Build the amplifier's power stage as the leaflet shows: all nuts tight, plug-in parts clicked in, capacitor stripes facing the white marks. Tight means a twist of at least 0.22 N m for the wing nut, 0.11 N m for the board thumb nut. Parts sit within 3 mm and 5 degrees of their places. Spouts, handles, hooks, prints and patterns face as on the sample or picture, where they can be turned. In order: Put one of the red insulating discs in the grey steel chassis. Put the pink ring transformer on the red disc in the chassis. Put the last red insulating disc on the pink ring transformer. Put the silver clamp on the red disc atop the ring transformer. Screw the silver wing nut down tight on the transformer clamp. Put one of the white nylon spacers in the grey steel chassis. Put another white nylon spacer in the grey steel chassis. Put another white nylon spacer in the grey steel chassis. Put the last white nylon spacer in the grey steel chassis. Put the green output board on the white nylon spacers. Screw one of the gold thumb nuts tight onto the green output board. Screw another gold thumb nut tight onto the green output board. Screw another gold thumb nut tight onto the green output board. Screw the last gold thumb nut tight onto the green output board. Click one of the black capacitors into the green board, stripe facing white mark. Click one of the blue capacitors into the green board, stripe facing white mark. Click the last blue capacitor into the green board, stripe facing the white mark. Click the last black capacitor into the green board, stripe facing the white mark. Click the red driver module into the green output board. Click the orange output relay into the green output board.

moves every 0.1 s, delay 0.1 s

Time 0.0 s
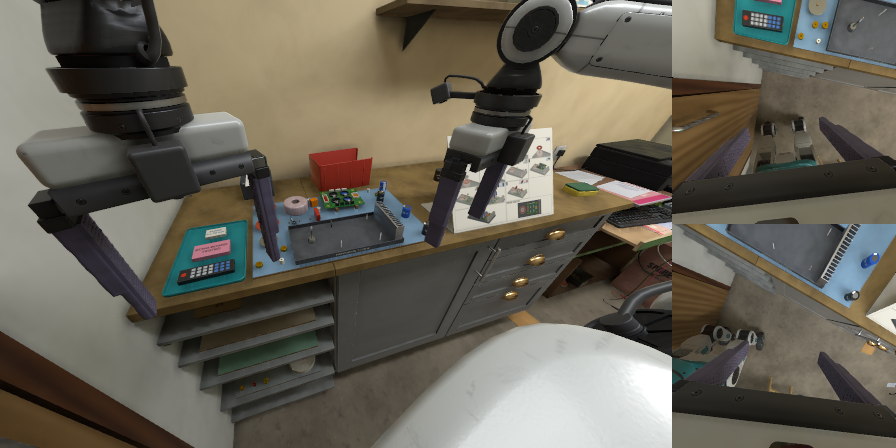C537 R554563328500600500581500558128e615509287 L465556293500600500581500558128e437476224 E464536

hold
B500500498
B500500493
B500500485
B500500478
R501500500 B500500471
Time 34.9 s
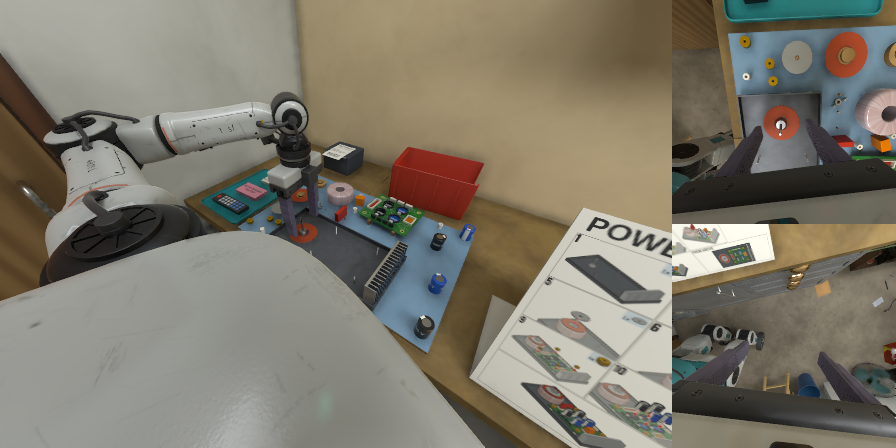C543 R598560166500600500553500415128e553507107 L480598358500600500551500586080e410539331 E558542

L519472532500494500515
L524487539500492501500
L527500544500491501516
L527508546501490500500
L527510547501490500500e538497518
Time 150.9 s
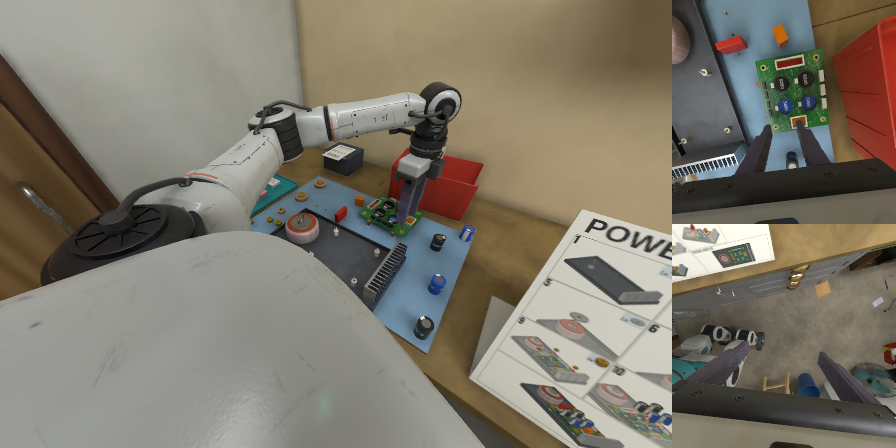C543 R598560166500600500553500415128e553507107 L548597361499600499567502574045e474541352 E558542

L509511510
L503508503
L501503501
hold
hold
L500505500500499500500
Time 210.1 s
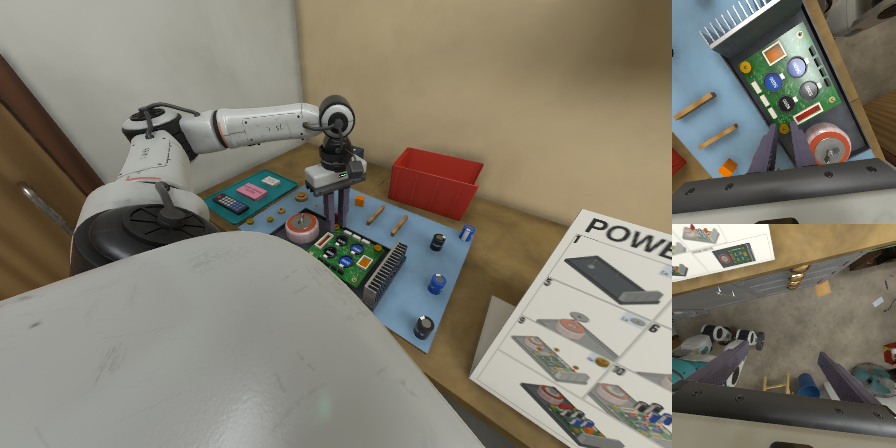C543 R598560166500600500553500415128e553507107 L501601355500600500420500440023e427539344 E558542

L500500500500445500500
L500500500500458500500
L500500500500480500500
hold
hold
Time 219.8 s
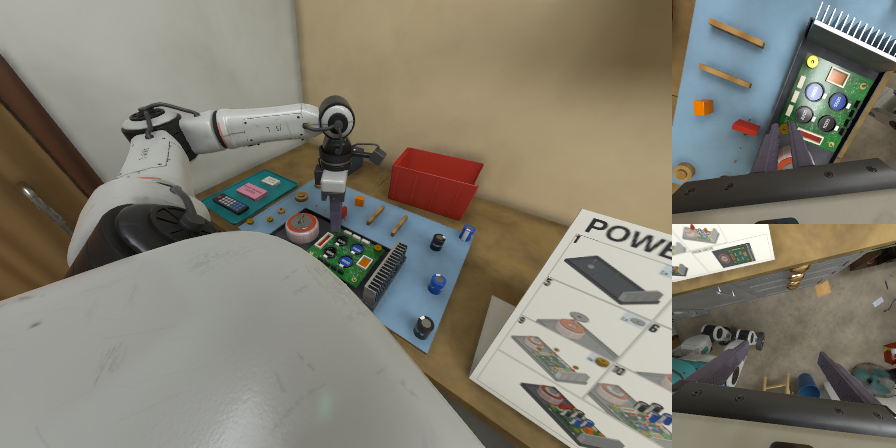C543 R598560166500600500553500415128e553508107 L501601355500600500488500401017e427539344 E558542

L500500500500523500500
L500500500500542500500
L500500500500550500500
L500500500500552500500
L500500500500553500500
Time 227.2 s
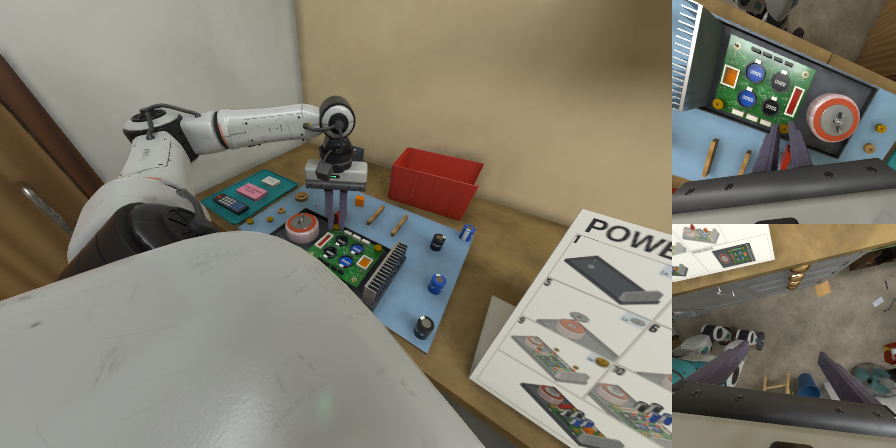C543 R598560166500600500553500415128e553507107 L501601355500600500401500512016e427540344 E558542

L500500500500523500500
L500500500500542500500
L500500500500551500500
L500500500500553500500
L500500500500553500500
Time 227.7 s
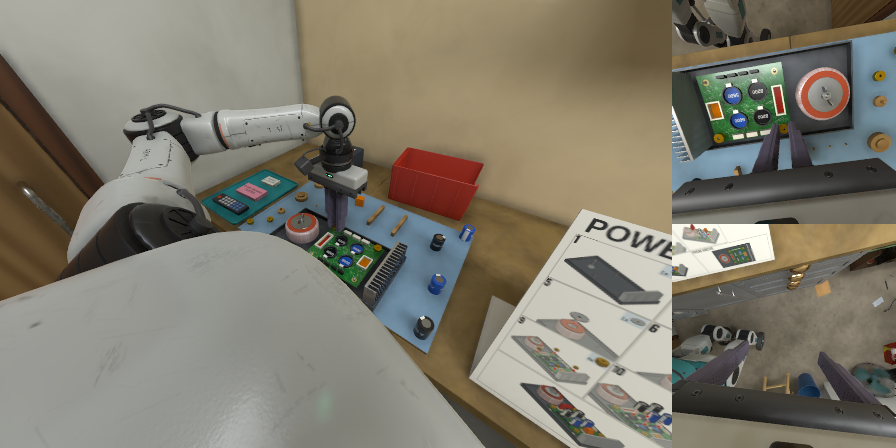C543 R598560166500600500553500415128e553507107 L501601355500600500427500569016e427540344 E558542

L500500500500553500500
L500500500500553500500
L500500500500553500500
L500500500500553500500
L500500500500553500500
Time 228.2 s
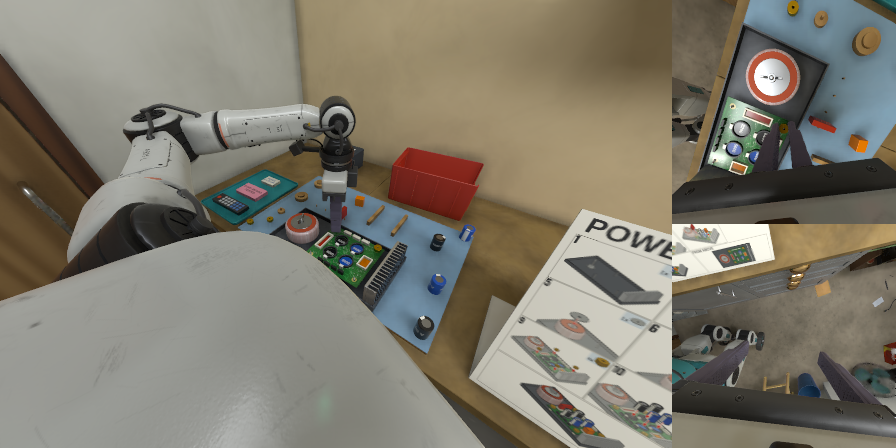C543 R598560166500600500553500415128e553508107 L501601355500600500510500600016e427540344 E558542

L500500500500553500500
L500500500500553500500
L500500500500553500500
L500500500500554500500
L500500500500554500500
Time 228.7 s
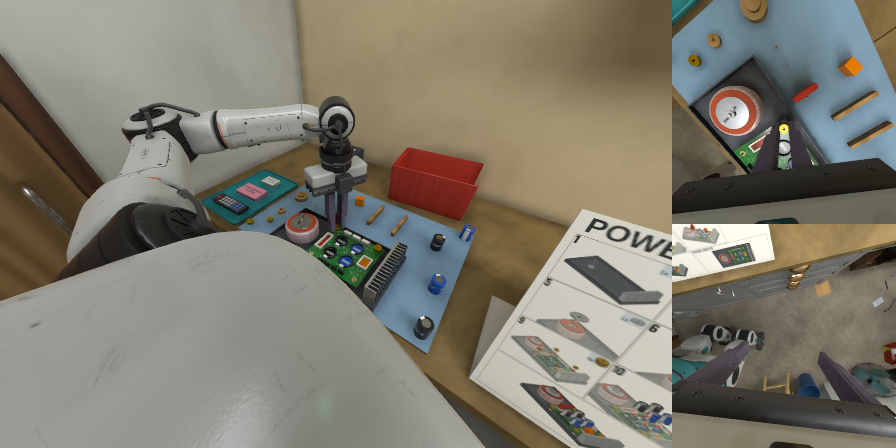C543 R598560166500600500553500415128e553508107 L501601355500600500593500536016e427539344 E558542

L500500500500552500500
L500500500500543500500
L500500500500532500500
L500500500500521500500
L500500500500512500500
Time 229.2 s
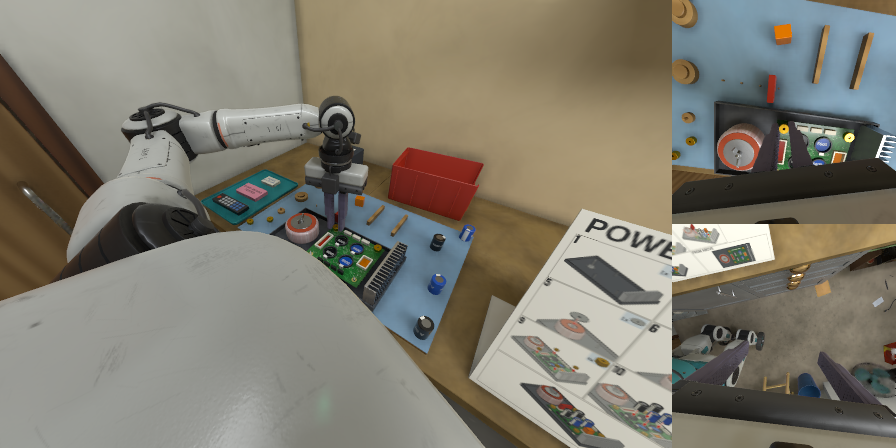C543 R598560166500600500553500415128e553507107 L501601355500600500592500461017e427539344 E558542

L500500500500506500500
hold
hold
L500500500500501500510
hold
hold
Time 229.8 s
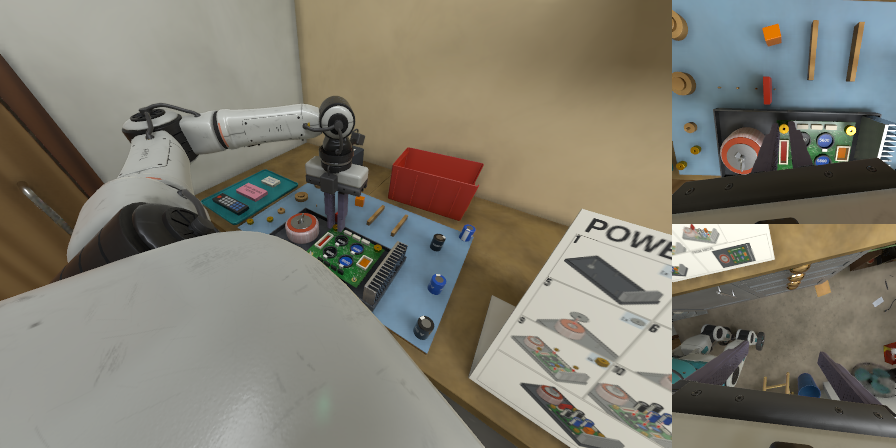C543 R598560166500600500553500415128e553508107 L501601355500600500589500455017e427539344 E558542

hold
hold
hold
L500492500
L499483500500499500500
L495479502500494500500
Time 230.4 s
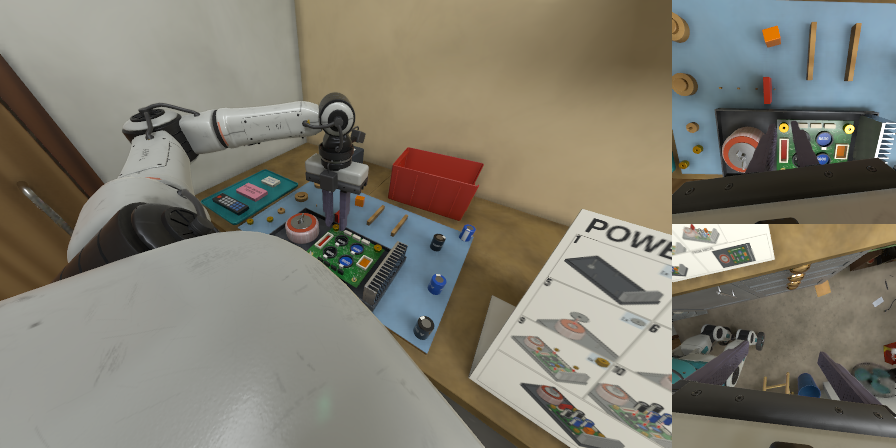C543 R598560166500600500553500415128e553507107 L501599355500600500589500454027e427539344 E558542

L491479503500489500500
L487484504500485500500
L484489505500482500500e485481490
L483492505500481500500
L483493506500481500500
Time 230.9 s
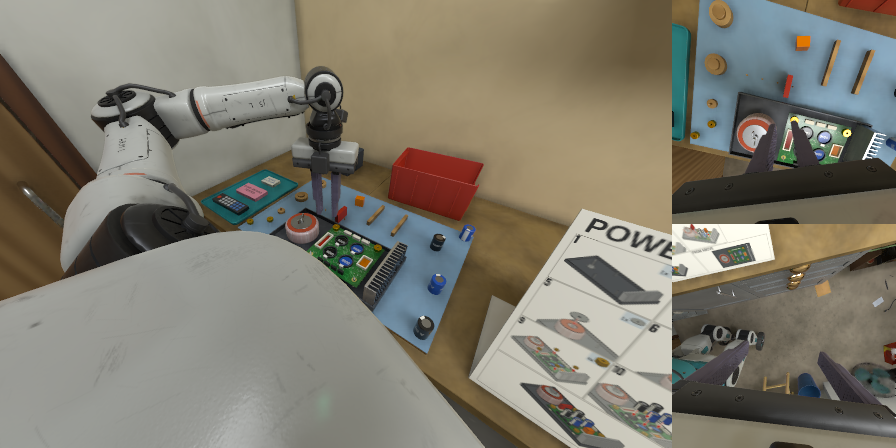C543 R598560166500600500553500415128e553508107 L496590357500600500597500475027e423532341 E558542

L483494505500481500500
L484495505500481500500
L483497505500482500500
L483498505500482500500
L484499505500481500500
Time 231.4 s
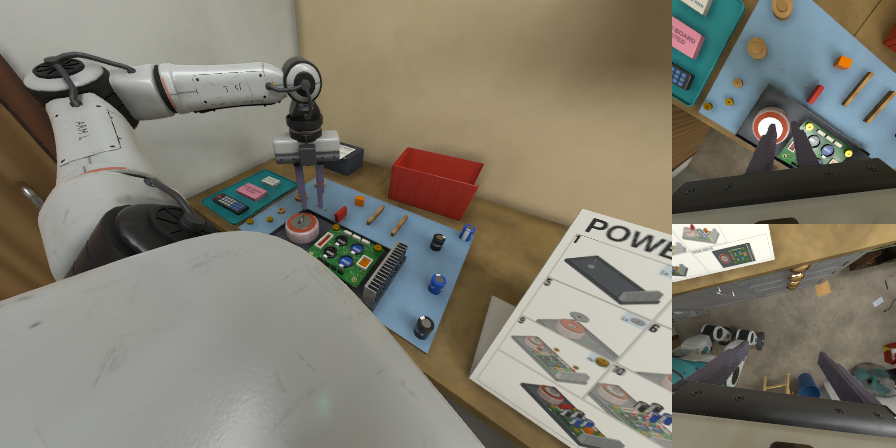C543 R598560166500600500553500415128e553508107 L485587360500600500599499514027e415522334 E558542

L484500505500481500500
L483502506500481500500
L483503506500481500500
L484505505500482500500
L484506505500482500500
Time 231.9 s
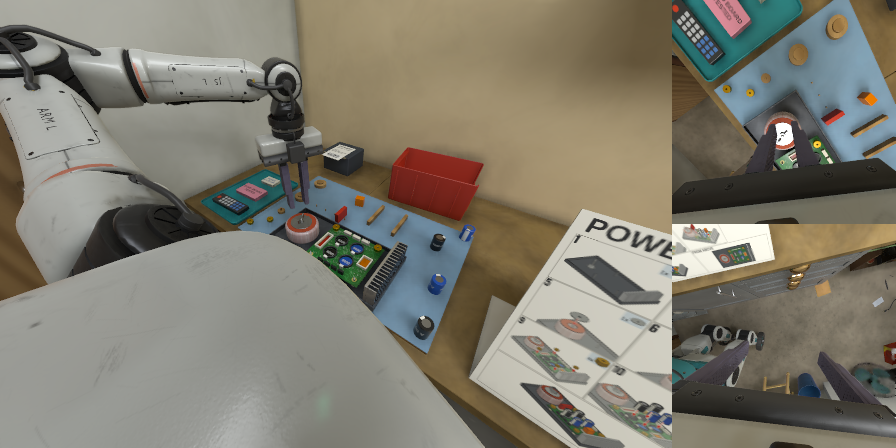C543 R598560166500600500553500415128e553508107 L476588363500600500587499549027e411515327 E558542

L483507505500481500500
L483508505500481501500
L483509505500481501500
L484509506500482500500
L484509506500482500500
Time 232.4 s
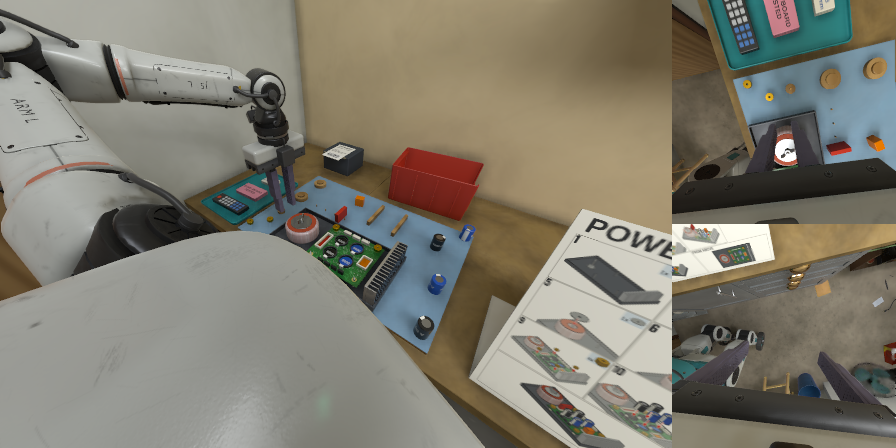C543 R598560166500600500553500415128e553508107 L467593366500600500564500577027e408511322 E558542

L483509505500481500500
L483509505500481500500
L484509505500481500500
L484509505500482500500
L484510505501482500500
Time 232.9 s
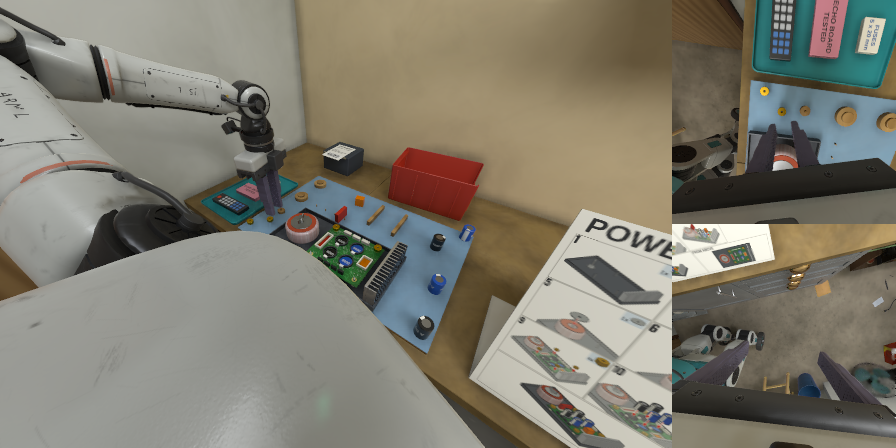C543 R598560166500600500553500415128e553508107 L458598369500600500533500595027e407508319 E558542

L488512504501487500500
L493513502500492501500
L497509501
L499503500500499500500
L500500500
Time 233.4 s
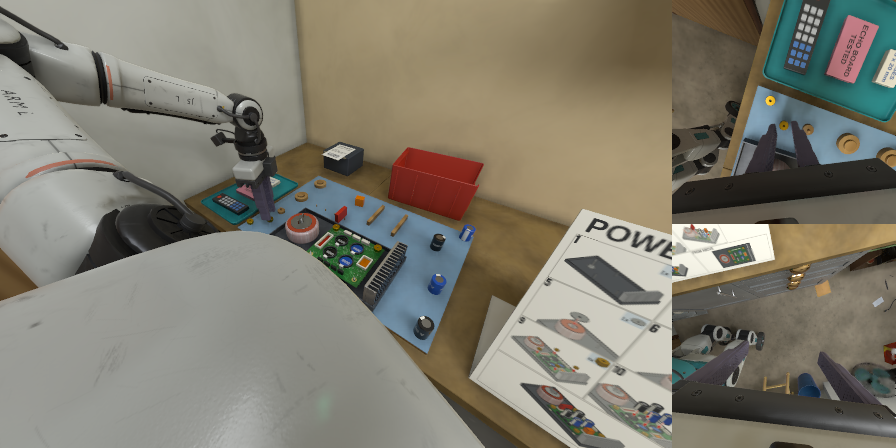C543 R598560166500600500553500415128e553507107 L453603370499600500515500599027e407508318 E558542

hold
L500501500500499500500
L500503500500494500500
L500506500500489500500
L501508500500492500500
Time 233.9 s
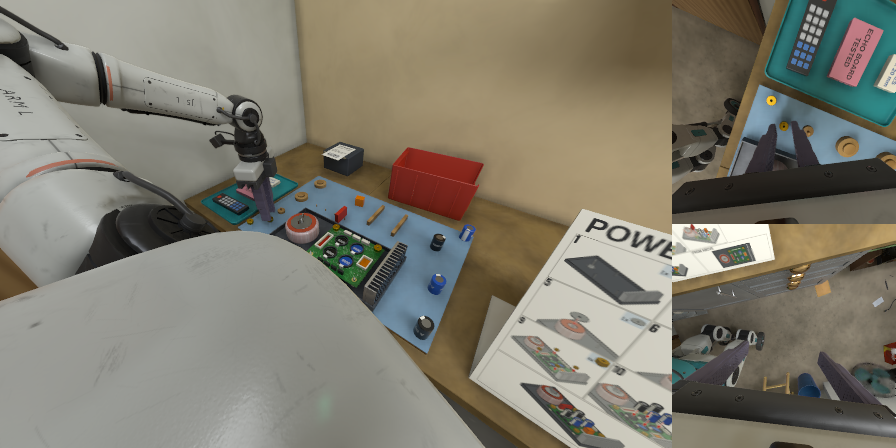C543 R598560166500600500553500415128e553508107 L453604371500600500509500600027e407508318 E558542

L501510500500497500500
L500509500
L499507500
hold
L500501500
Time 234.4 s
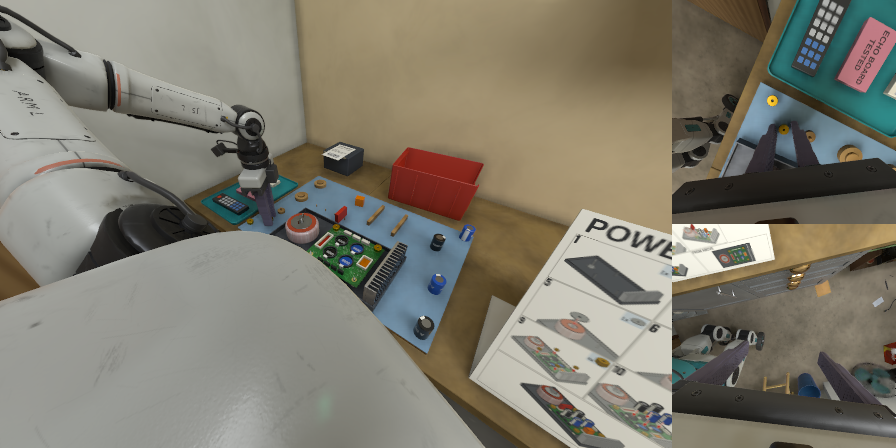C543 R598560166500600500553500415128e553507107 L453608371500600500503500600027e408508320 E558542

L500500500500500500473
hold
hold
hold
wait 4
L500493500
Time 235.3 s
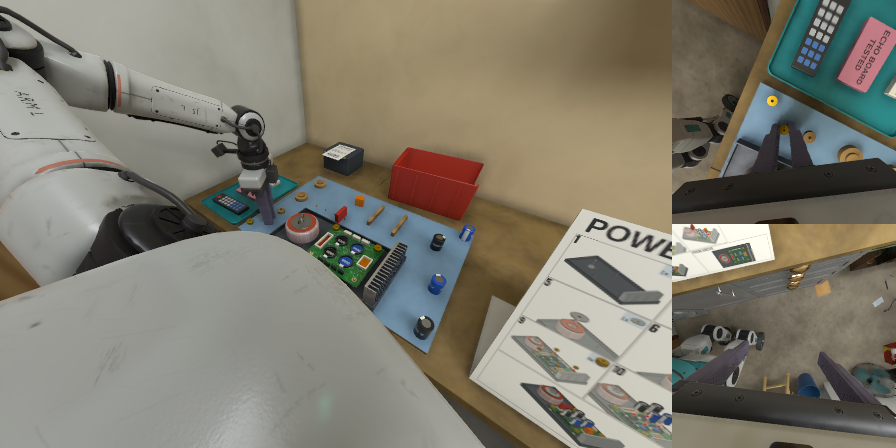C543 R598560166500600500553500415128e553507107 L453608371500600500503500600017e408509320 E558542

L501485499500499500500e496499495
L507478493500496500500
L513473486500492500500
L519472479500488500500
L524474473499484500500
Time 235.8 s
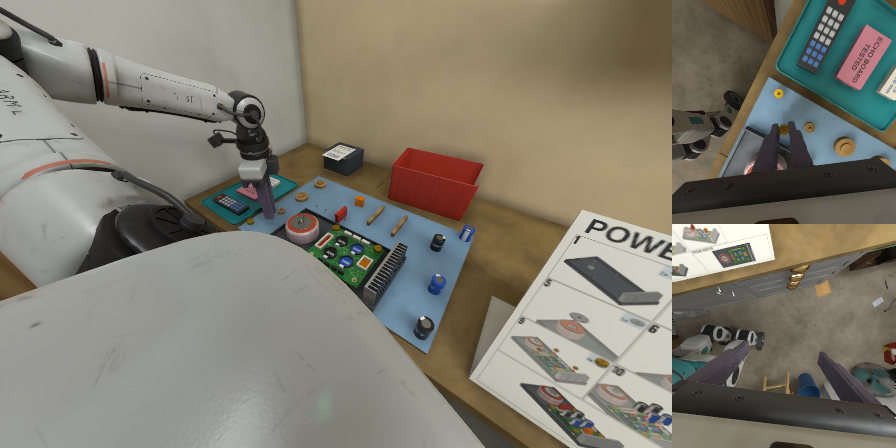C543 R598560166500600500553500415128e553508107 L456600367500600501497499600017e407506317 E558542

L526478471499483500500
L527483471499483499500
L527487471500483499500
L527490471500482500500
L526499471499482500500
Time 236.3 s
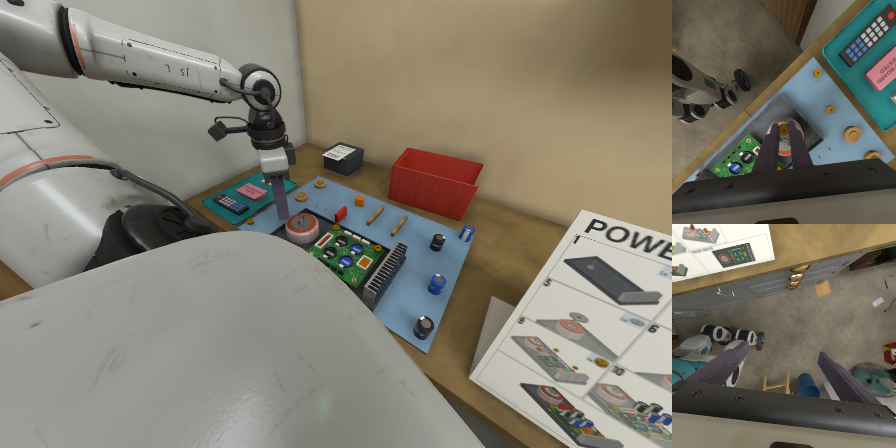C543 R598561166500600500553500415128e553508107 L469589354500600500469500595017e409500314 E558542

L526508471499483499500
L526517473500484499500
L523521475500485499500
L515520484499490499500
L507516493499495499500
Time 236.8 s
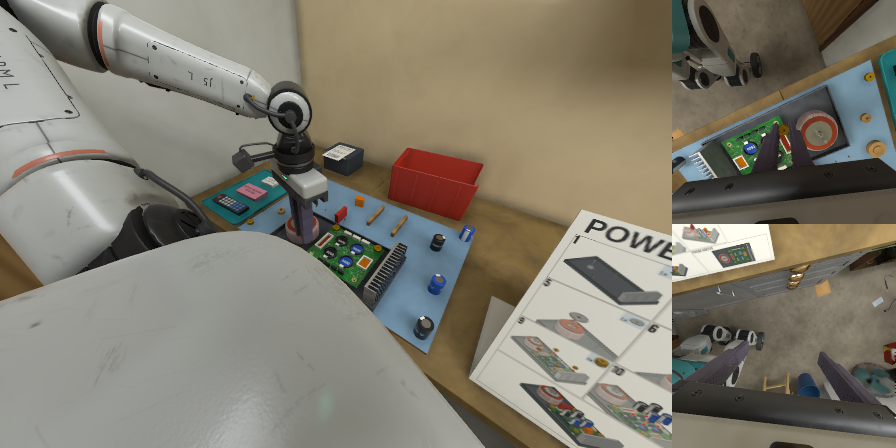C543 R598561166500600500553500415128e553508107 L484594336499600500439499579017e417497321 E558542

L503509498
hold
hold
hold
L499503500
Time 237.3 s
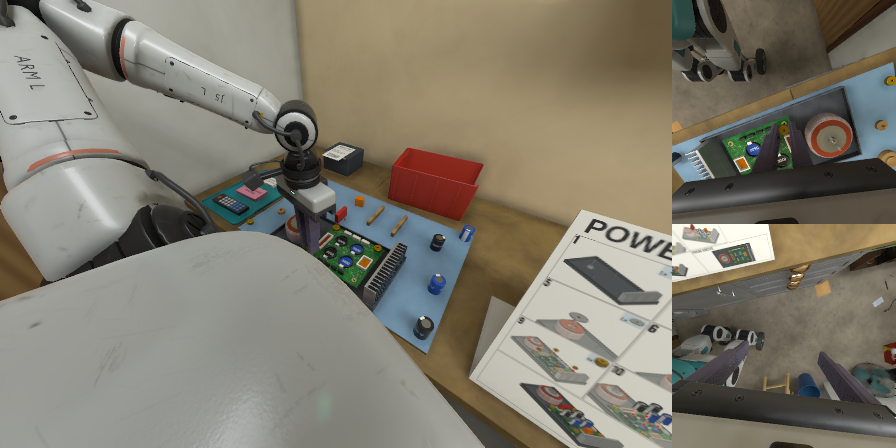C543 R598561166500600500553500415128e553508107 L486598335500600500435500576017e419499324 E558542

L499506500
L499507500
L499507500
L500507500
L500507500
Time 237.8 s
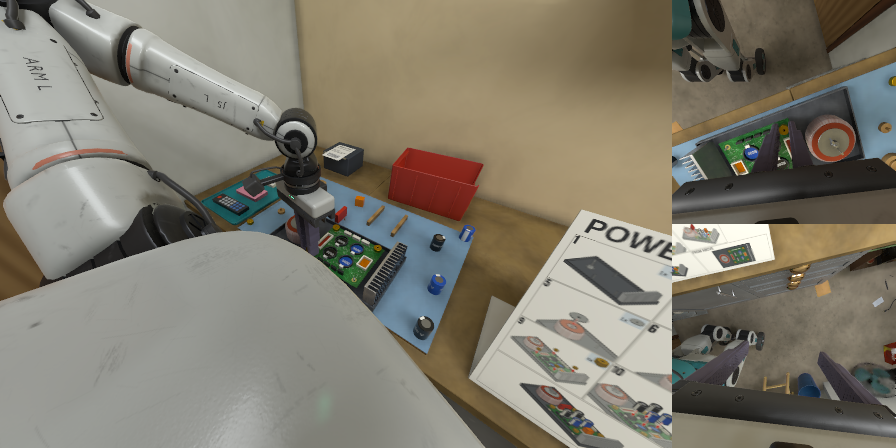C543 R598561166500600500553500415128e553508107 L486601335500600500435500576017e419499325 E558542

hold
hold
L500501500500523500500
L500501500500546500500
L500501500500554500500
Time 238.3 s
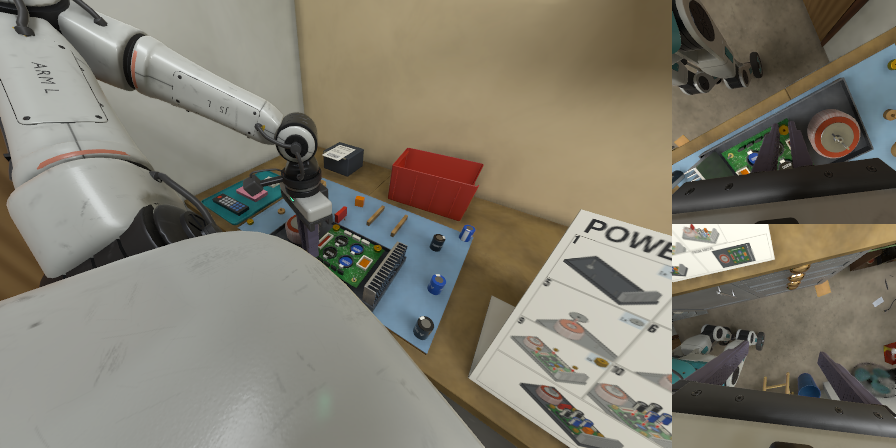C543 R598561166500600500553500415128e553508107 L486602335500600500455500589017e419501326 E558542

L500501500500554500500
L500501500500554500500
L500501500500555500500
L500501500500555500500
L500501500500555500500
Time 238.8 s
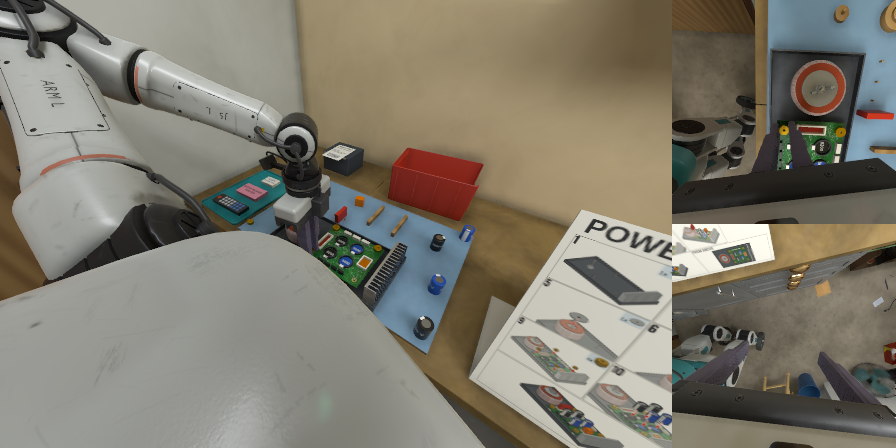C543 R598561166500600500553500415128e553508107 L486602335500600500553500585017e417506328 E558542

L500501500500555500500
L500501500500555500500
L500501500500555500500
L500501500500555500500
L500501500500555500500
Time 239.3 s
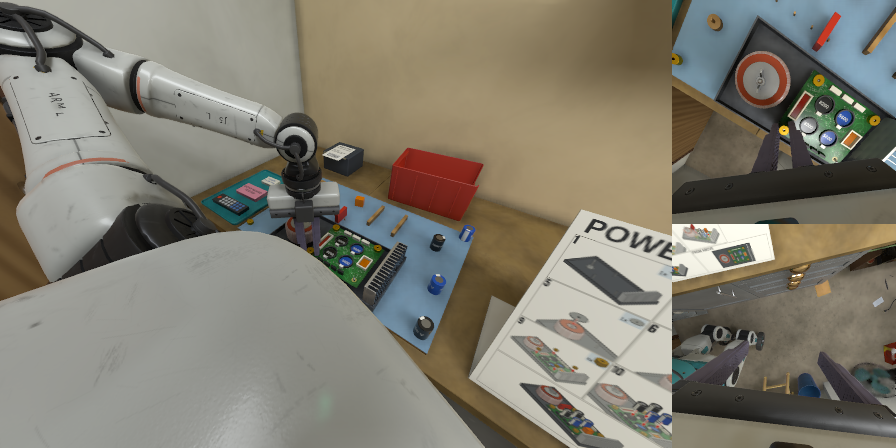C543 R598561166500600500553500415128e553508107 L486602335500600500600500498017e415510329 E558542

L500501500500555500500
L500501500500555500500
L500501500500553500500
L500501500500543500500
L499501500500531500500
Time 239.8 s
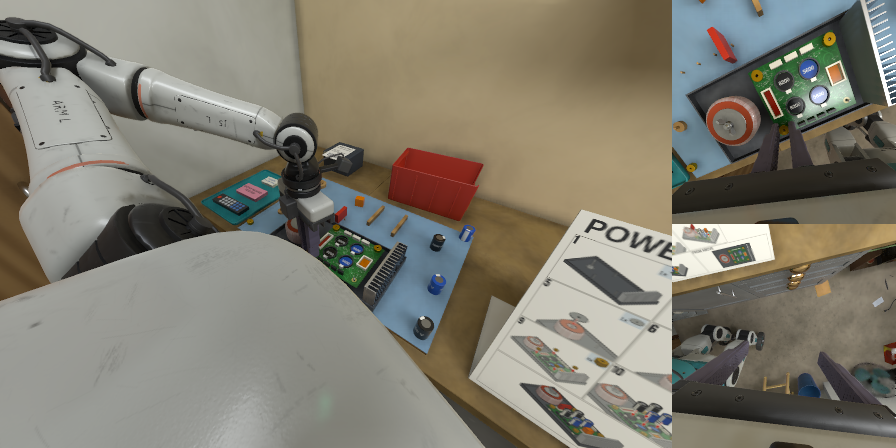C543 R598561166500600500553500415128e553508107 L486602335500600500553500415017e414513329 E558542

L499501500500520500500
L499501500500512500500
hold
hold
L500501500500501500510
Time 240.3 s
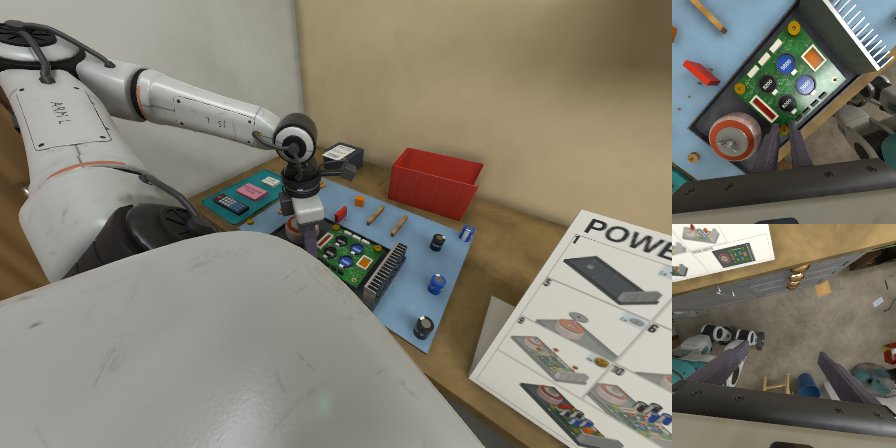C543 R598561166500600500553500415128e553508107 L486602335500600500528500404017e414514329 E558542

L499501500500501500506
hold
hold
hold
hold
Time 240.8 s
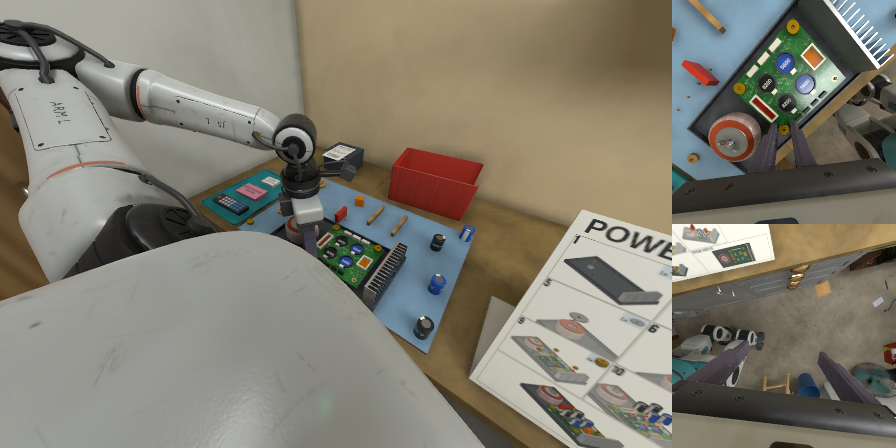C543 R598560166500600500553500415128e553508107 L486603335500600500527500404023e414514329 E558542

hold
L500496500
L500493500
L501494500
L501497500499496500500
L500499500499477500500
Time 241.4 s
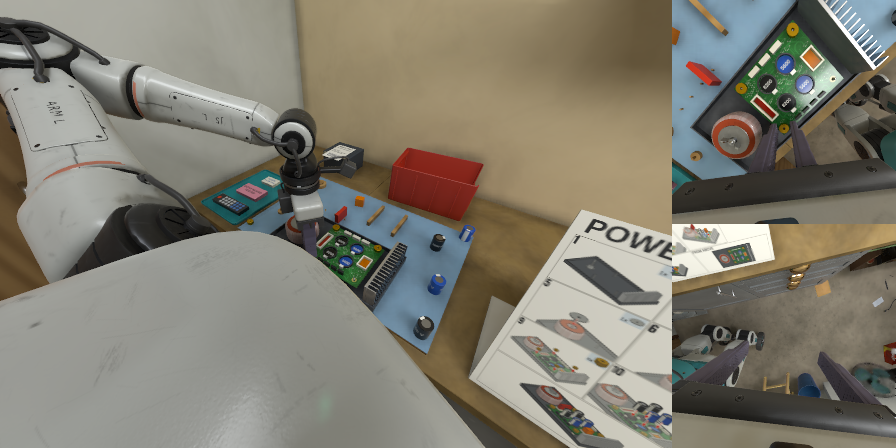C543 R598560166500600500553500415128e553508107 L486601335500600501527500404023e413513328 E558542

L499500501500456500500
L500500500500447500500
L501500500500446500500
L500500500500446500500
L500500500500446500500
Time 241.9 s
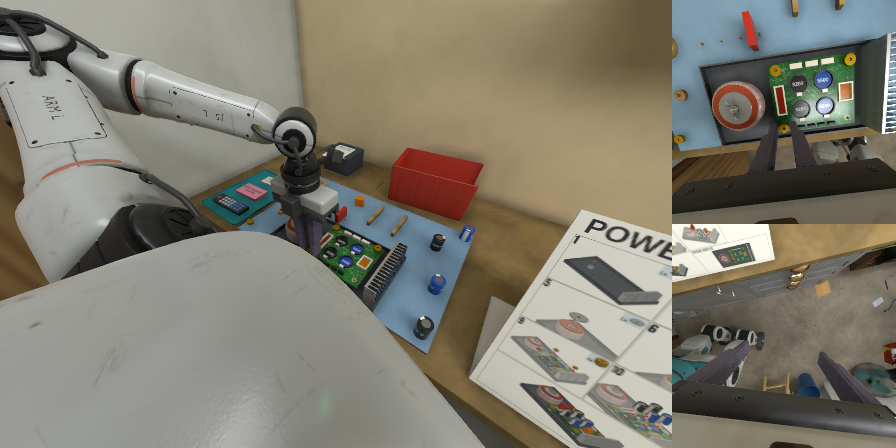C543 R598560166500600500553500415128e553508107 L486600335500600500580500440023e414511328 E558542

L500500500500446500500
L500501500500445500500
L500501500500445500500
L500501500500446499500e504489496
L500500500500446499500
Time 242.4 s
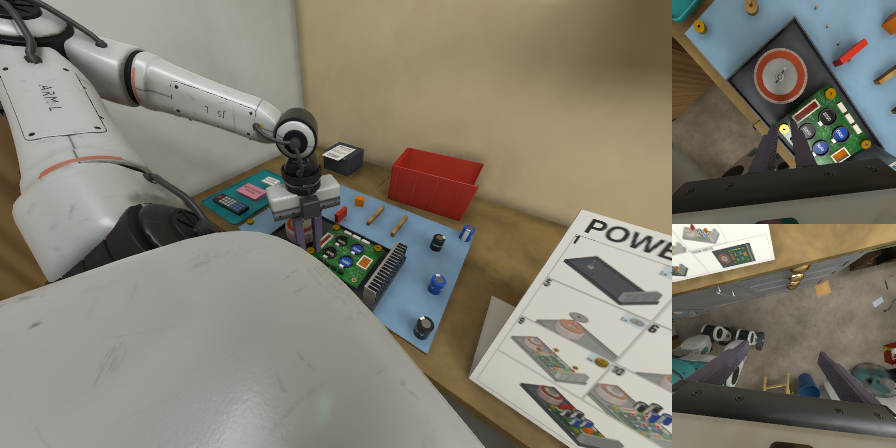C543 R598560166500600500553500415128e553508107 L486601335499600500588500548023e416507327 E558542

L500499500500446500500
L500499500500446500500
L500499500500445500500
L500499500500445500500e507485494
L500500500500446499500
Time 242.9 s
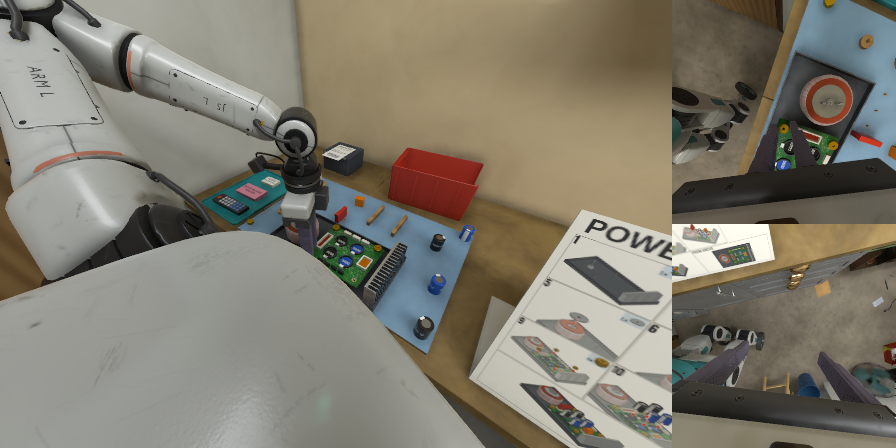C543 R598560166500600500553500415128e553508107 L486600335500600500504500600023e418501325 E558542

L500500500500446500500
L500500500500446500500
L500500500500446500500
L500500499500446500500
L500500500500446500500e509488496
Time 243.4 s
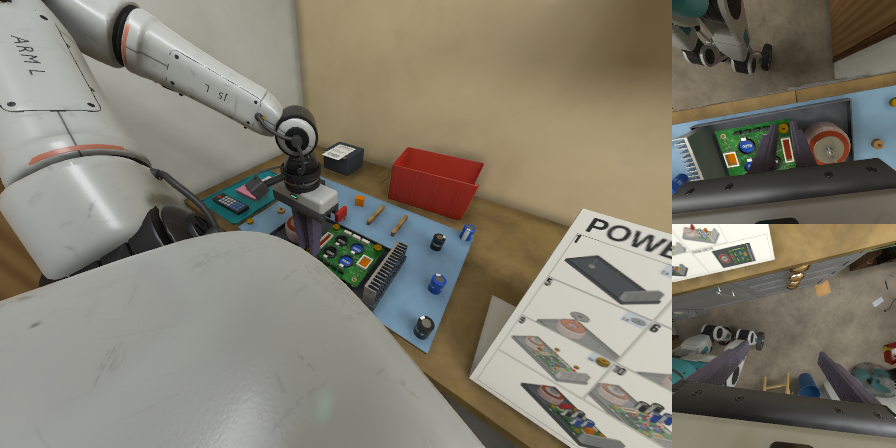C543 R598560166500600500553500415128e553507107 L486600335500600500416500554023e423492322 E558542

L500500500500446500500e506492497
L500501500500445500500e503497499
L500501500500445500500e503497499
L500501500500446500500e500500501
L500501500500446500500e503497500
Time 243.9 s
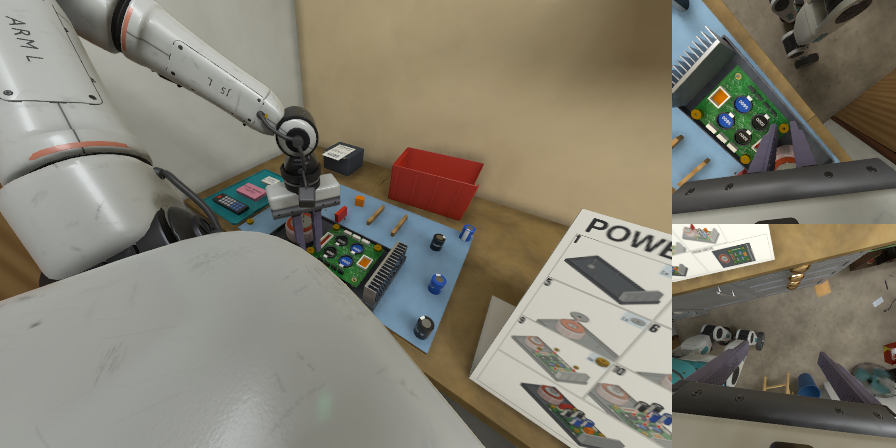C543 R598560166500600500553500415128e553507107 L486600335500600500410500455023e427488321 E558542

L500501500500446500500
L500500500500450500500
L500500500500469500500
L500500500500489500500
hold
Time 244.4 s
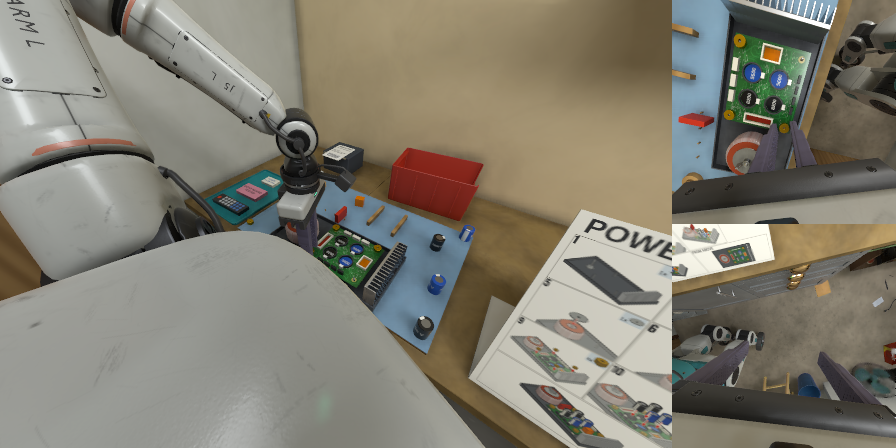C543 R598561166500600500553500415128e553508107 L486601335500600500477500403023e431484319 E558542

L500500500500500500477
hold
hold
hold
hold
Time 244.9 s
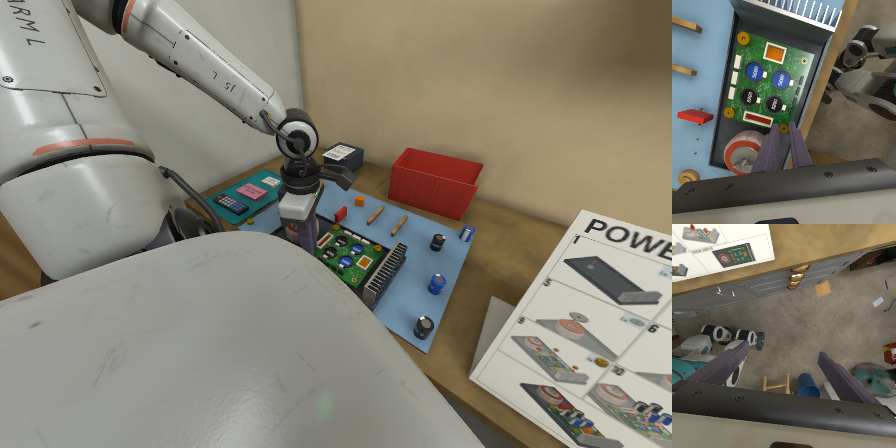C543 R598560166500600500553500415128e553508107 L486601335500600500479500402017e432483319 E558542

hold
L500500500500504500500
L500500500500522500500
L500500500500542500500
L500500500500551500500
L500500500500552500500
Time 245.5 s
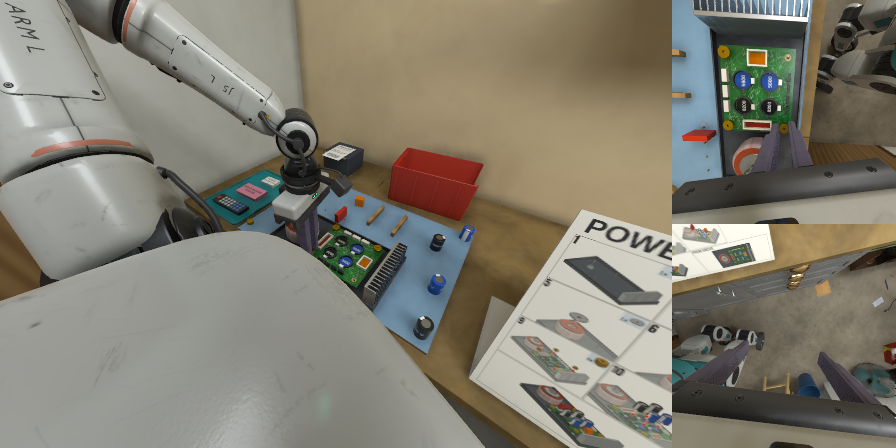C543 R598560166500600500553500415128e553508107 L486601335500600500448500414017e428487320 E558542

L500500500500552500500
L500500500500553500500
L500500500500553500500
L500500500500552500500
L500500500500552500500
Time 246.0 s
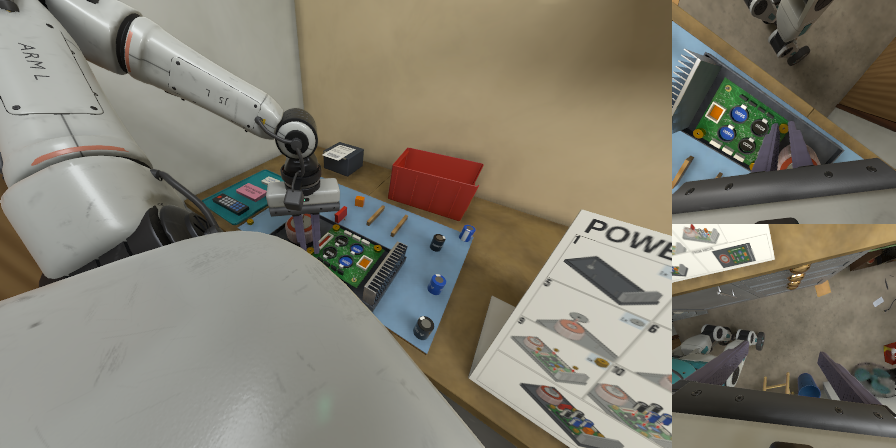C543 R598560166500600500553500415128e553508107 L486601335500600500400500497017e421496324 E558542

L500500500500552500500
L500500500500553500500
L500500500500553500500
L499500500500552500500
L499500500500552500500
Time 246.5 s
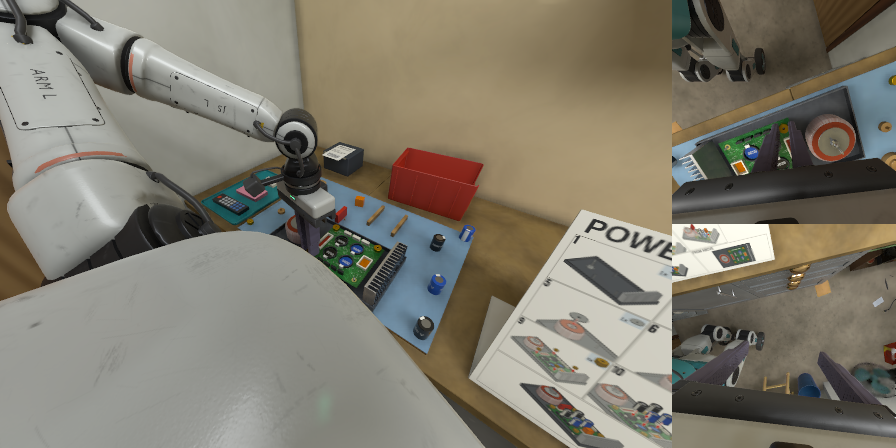C543 R598560166500600500553500415128e553508107 L486601335500600500436500577017e418503326 E558542

L499500500500552500500
L499500500500552500500
L499500500500553500500
L499500500500553501500
L499500501501552501500
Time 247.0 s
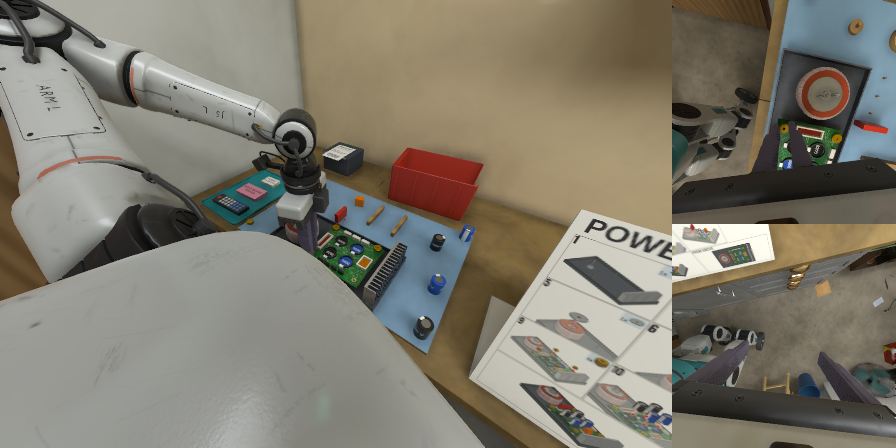C543 R598561166500600500553500415128e553508107 L486601335501600500539500592017e415508327 E558542

L499500501500552500500
L499500501500553500500
L499500501500553500500
L500500501501552500500
L500500501501552500500
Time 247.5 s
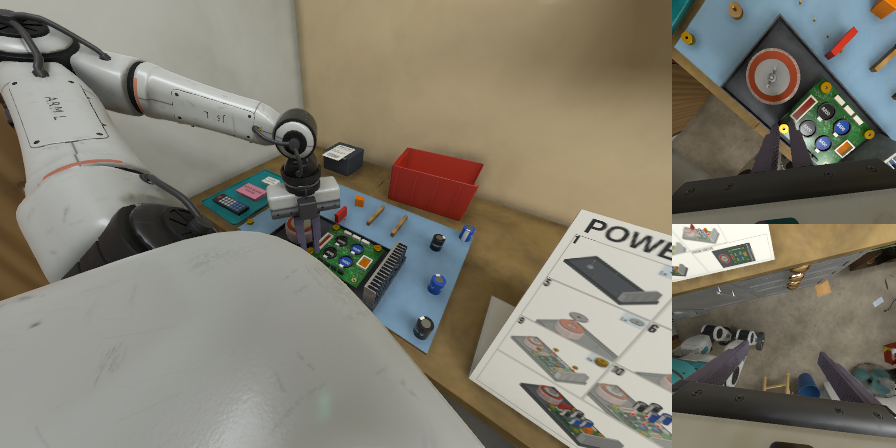C543 R598561166500600500553500415128e553508107 L486601335500600499599500517017e414512328 E558542

L500500501500553500500
L500500501500553500500
L500500501500552500500
L500500501500550500500
L500500501500541500500
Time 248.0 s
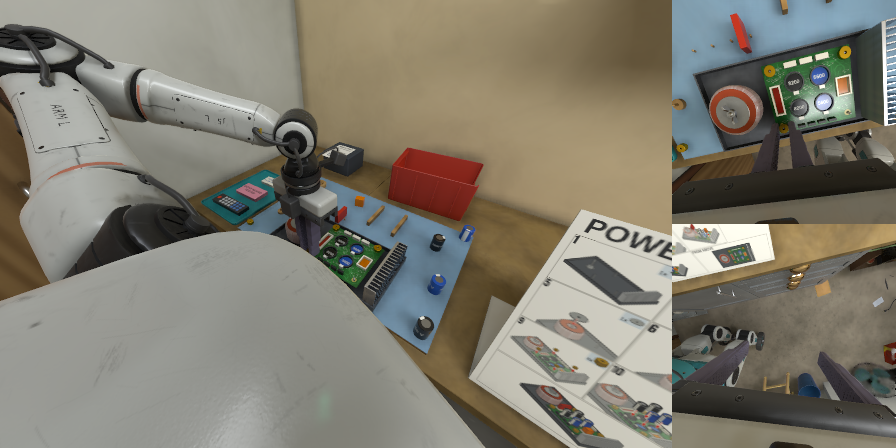C543 R598561166500600500553500415128e553508107 L486601335500600500568500426017e413515329 E558542

L500500501500530500500
L500500501500520499500
L500500500500511499500
L500500500500505500500
hold
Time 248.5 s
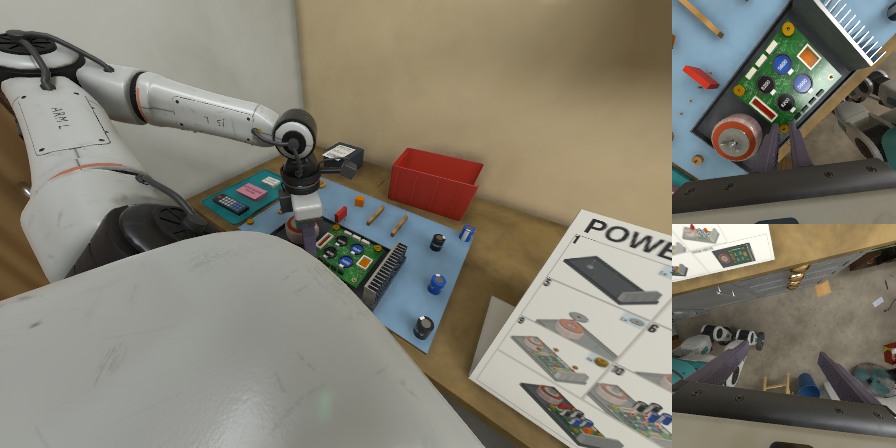C543 R598561166500600500553500415128e553508107 L486601335500600500522500402017e413516329 E558542

hold
L500500501500499500510
L500500501500499500506
hold
hold
